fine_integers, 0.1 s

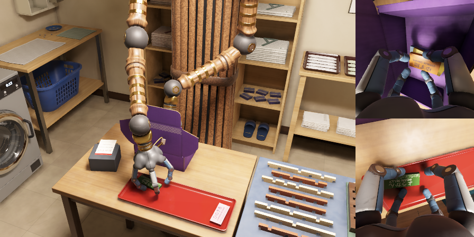R 639 47 29, 3 20 -98, 82 56 14, 76, tips 0 -48 179, 47 0 179, 0 48 179, -48 0 179. L 440 -4 57, 42 0 -91, -63 -72 -29, 52, tips 0 42 178, 31 0 174, 0 -30 174, -43 -3 178. Base. Camera 1562 538 1026, -78 -32 -54, -38 92 0
63897,4735,2941,-14186,-27124,-3043,7579,0,-4756,17871,4744,2,17886,0,4783,17883,-4775,26,17876,44005,-445,5747,-27043,10930,-5931,5180,0,4172,17821,3098,3,17384,3,-2968,17371,-4265,-260,17810,0,0,0

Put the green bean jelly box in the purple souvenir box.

63845,4789,2837,-14207,-27138,-3052,7728,0,-4846,17954,4660,2,17890,0,4698,17888,-4812,3,17893,44024,-436,5725,-27034,10931,-5931,3704,0,3302,17563,3068,3,17369,3,-2939,17357,-3210,547,17459,7,1,0
